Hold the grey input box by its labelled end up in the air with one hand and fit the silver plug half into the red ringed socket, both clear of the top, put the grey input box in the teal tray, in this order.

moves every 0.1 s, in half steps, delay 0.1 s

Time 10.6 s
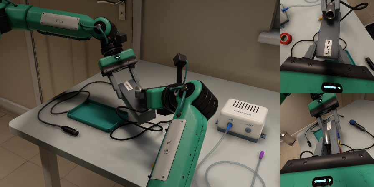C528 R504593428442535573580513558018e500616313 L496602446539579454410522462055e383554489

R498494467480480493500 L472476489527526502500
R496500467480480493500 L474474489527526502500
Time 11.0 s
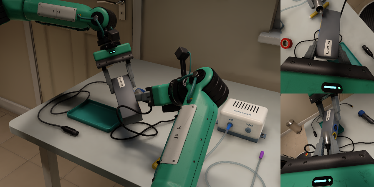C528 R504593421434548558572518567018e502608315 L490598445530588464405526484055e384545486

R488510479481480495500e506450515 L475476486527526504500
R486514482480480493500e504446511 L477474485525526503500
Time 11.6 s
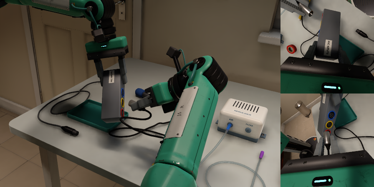C528 R500599416427561531558530576018e503593319 L484591440519597486404521520055e387532479

R482516486483480494500e487458528 L479472485527526502500
R478516487484484493500e490468523 L479472485527526502500
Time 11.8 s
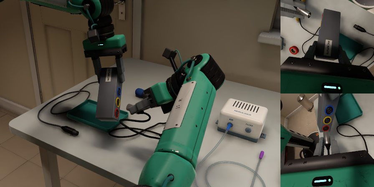C528 R499601415426564522552534578018e502589321 L482589439517598494407518531055e387527477

R471512492490490495500e496476506 L482474486527526502500
R461510500501498497500 L484476487523522504500
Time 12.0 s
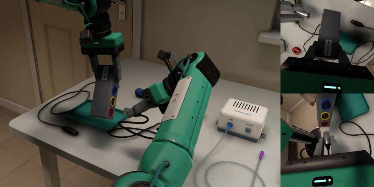C528 R496603414427567514549537579018e502586322 L480587438516599503410514541055e387524474

R455504505508508499500 L487478490520518503500
R457500506511510502500 L488482492515514501500
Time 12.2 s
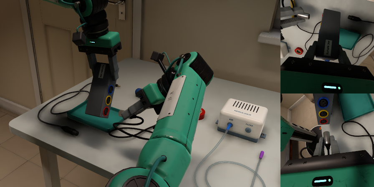C528 R492604415427567515550536579018e503588319 L479585437515598510413509549055e387521471

R465498505511510502500 L489488494511512500500
R480498504 L494492496
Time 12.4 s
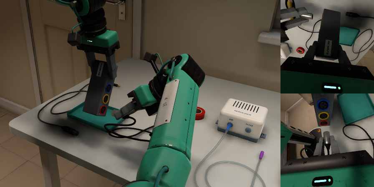C528 R488604415428566521552533579018e505591316 L478583436516598514416506553055e387520471

L497494499503502501500
hold
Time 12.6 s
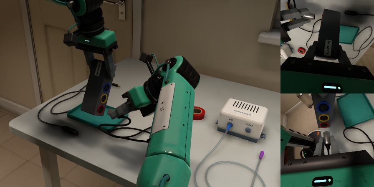C528 R486604416428565523554531578018e505591315 L477583436516598515417505555055e387519470

hold
L499496496
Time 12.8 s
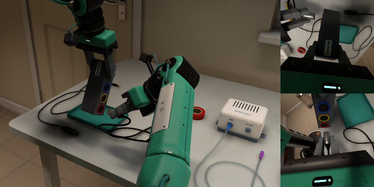C528 R486604416428565523554532578018e505591315 L477583436515598516417504555055e387519470

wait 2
L498496494
hold
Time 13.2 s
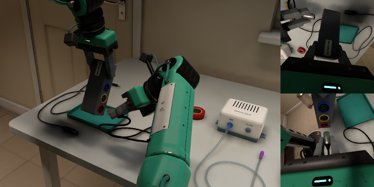C528 R486604416428565523554532578018e505591315 L477583436515598516417504555055e387519470

hold
hold
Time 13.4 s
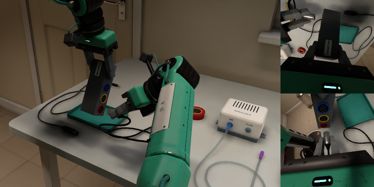C528 R486604416428565523554532578018e505591315 L477583436515598516417504555055e387519470

R487498501501502502500
R478498504
R474498506501502502500
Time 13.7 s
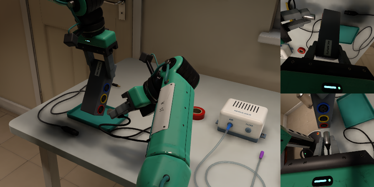C528 R485604416428565524554532578018e505592315 L477583436515598516417504555055e387519470

R478496504
R482498505500502500500
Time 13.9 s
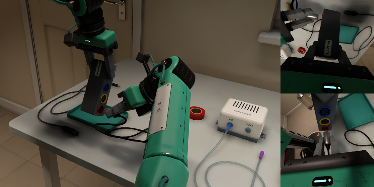C528 R483604417427564524554532578018e505592315 L477583436515598516417504555055e387519470

R487498505
R489498504
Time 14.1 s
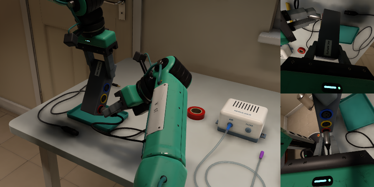C528 R481604418428564525555532577018e505592316 L477583436515598516417504555055e387519470

R490498502
R490498502
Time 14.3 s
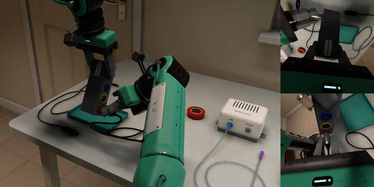C528 R480604418428564525555532577018e504592316 L477583436515598516417504555055e387519470

R492500501
R490500502
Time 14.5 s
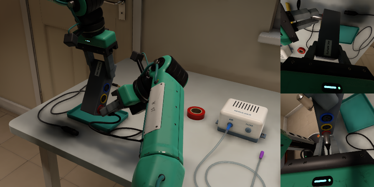C528 R480604419428564525555532577018e504593316 L477583436515598516417504555055e387519470

R491498504
hold
